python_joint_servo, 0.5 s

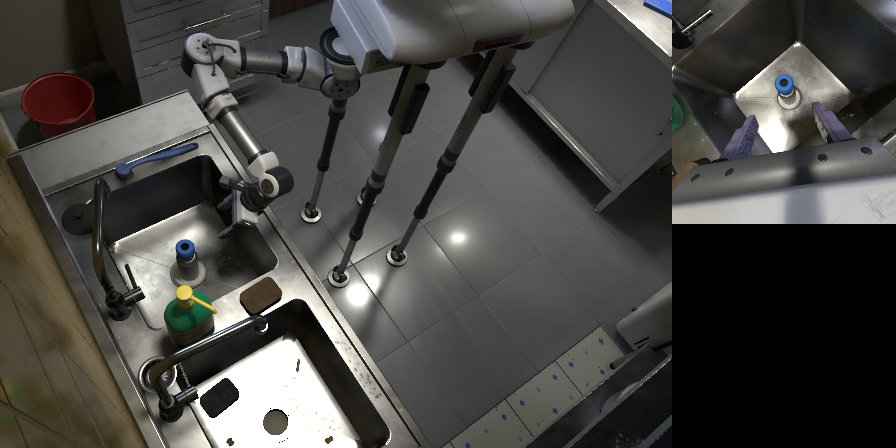R joints 18 102 -99 127 -113 97 127, 635 226 331, 54 -18 -82, -31 -95 1, 76. Torso joints 608. Base. Camera 831 927 1629, -32 -40 -86, -91 39 15
arm.servo_j([0.321, 1.788, -1.721, 2.221, -1.967, 1.690, 2.216])
arm.gripper.move(0.076)
torso.move(0.608)
base.move(0.000, 0.000, 0.000)

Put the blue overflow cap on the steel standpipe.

finish()
